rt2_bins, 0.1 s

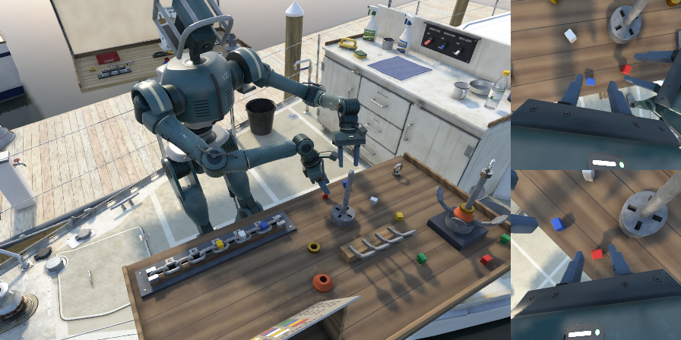R 553 160 62, 36 30 -88, 66 -75 1, 46. L 566 265 119, 33 -25 -91, -61 -79 0, 46. Base. Camera 1070 -621 913, -58 50 -64, 67 74 -3

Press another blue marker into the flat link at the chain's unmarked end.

0 127 128 122 128 128 127 149 128 128 128 128 128 128 149 128 128 128
